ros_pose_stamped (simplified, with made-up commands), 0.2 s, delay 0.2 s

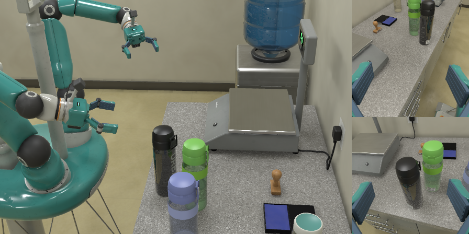R 381 -300 307, 90 30 -32, 28 -95 -11, 96. L 376 171 302, 45 -84 -31, -89 -45 -7, 96. Camera 698 -1375 963, -12 85 -51, 99 11 -4
right_pose: {position: {x: 0.3810, y: -0.2996, z: 0.3073}, orientation: {x: -0.807, y: -0.085, z: -0.570, w: 0.129}}
right_gripper: {position: 0.0960}
left_pose: {position: {x: 0.3761, y: 0.1707, z: 0.3022}, orientation: {x: 0.681, y: -0.441, z: 0.513, w: 0.283}}
left_gripper: {position: 0.0960}

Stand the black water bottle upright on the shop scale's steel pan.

right_pose: {position: {x: 0.3815, y: -0.2997, z: 0.3072}, orientation: {x: -0.807, y: -0.085, z: -0.570, w: 0.129}}
left_pose: {position: {x: 0.3999, y: 0.0869, z: 0.2731}, orientation: {x: 0.691, y: -0.462, z: 0.478, w: 0.285}}
